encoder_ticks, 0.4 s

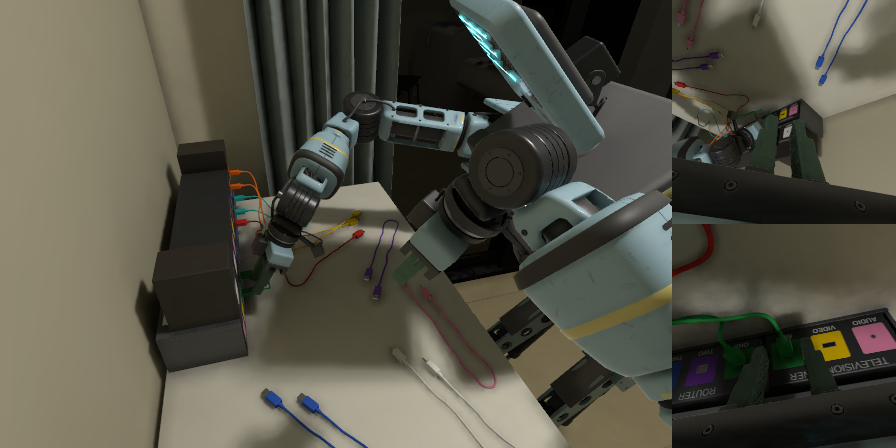R joints 134 27 -113 85 73 -57 65, 687 -155 844, 51 1 -86, -2 100 0, 35. L joints 132 48 -62 112 -77 91 -165, 488 159 1092, 30 -41 -86, 80 60 -1, 14. Torso joints 323. Base. Camera 668 521 1433, -19 -81 -56, -97 25 -2
3574,2356,758,3014,2882,1399,2791,35,3551,2593,1347,3318,1170,3078,175,14,323,0,0,2048

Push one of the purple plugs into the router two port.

3642,2504,756,3264,2893,1418,2680,35,3550,2594,1347,3318,1169,3077,174,14,324,0,0,2048
